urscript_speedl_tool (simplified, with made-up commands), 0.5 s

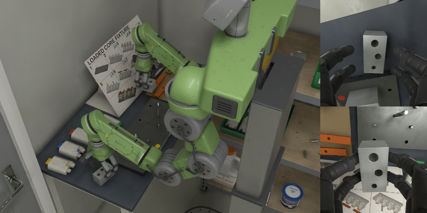R -84 1200 1371, 0 100 1, -38 1 -93, 34, tips 18 -24 146, 18 25 146, -18 25 146, -18 -25 146. L -246 1295 980, 0 100 0, -75 0 67, 60, tips 18 38 146, 18 -38 146, -18 -39 147, -18 38 146. Base. Camera 1355, -1 70 71, 100 2 0

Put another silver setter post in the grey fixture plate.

right: speedl(in_tool([0.137, 0.180, 0.040, 0.01, 0.01, 0.12]), a=5)
right: rq_move(216)
right: set_thumb([0.000, 0.000, 0.000])
right: set_index([0.000, 0.000, 0.000])
right: set_middle([0.000, 0.000, 0.000])
right: set_ring([0.000, 0.000, 0.000])
left: speedl(in_tool([0.001, -0.001, 0.000, 0.00, 0.00, 0.00]), a=5)
left: rq_move(131)
left: set_thumb([0.000, 0.000, 0.000])
left: set_index([0.000, 0.000, 0.000])
left: set_middle([0.000, 0.000, 0.000])
left: set_ring([0.000, 0.000, 0.000])
set_base([0.000, 0.000, 0.000])
